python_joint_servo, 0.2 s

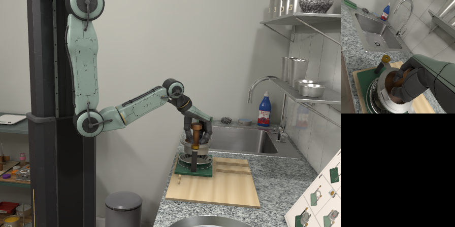R joints -71 -4 120 4 -77 -6, 193 443 1033, 1 4 -100, 21 98 4, 16, tips 17 35 148, 28 69 149, 5 72 149, -16 67 146. Torso joints 833. Base. Camera 1224 -584 1466, -74 63 -22, 64 77 5
arm.servo_j([-1.245, -0.070, 2.099, 0.073, -1.352, -0.106])
arm.gripper.move(0.016)
arm.move_thumb(0.017, 0.035, 0.148)
arm.move_index(0.028, 0.069, 0.149)
arm.move_middle(0.005, 0.072, 0.149)
arm.move_ring(-0.016, 0.067, 0.146)
torso.move(0.833)
base.move(0.000, 0.000, 0.000)

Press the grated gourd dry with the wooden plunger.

arm.servo_j([-1.246, -0.072, 2.038, 0.063, -1.317, -0.112])
arm.gripper.move(0.001)
arm.move_thumb(0.021, 0.060, 0.141)
arm.move_index(0.027, 0.060, 0.146)
arm.move_middle(0.006, 0.067, 0.148)
torso.move(0.832)
